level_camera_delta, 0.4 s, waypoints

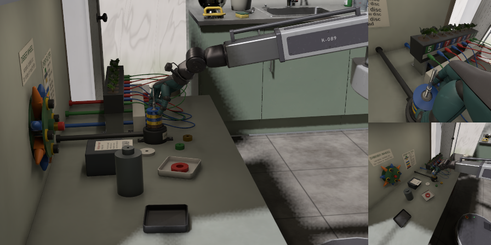R -112 572 1756, -34 90 -27, -58 3 82, 28, tips 15 14 122, 15 79 123, 6 36 85, -9 31 77, -18 32 69. Camera 1486, -1 33 94, 100 2 0

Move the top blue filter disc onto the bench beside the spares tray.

R500478500500499500483t501519496i502479497m500497494r501498495l502498493
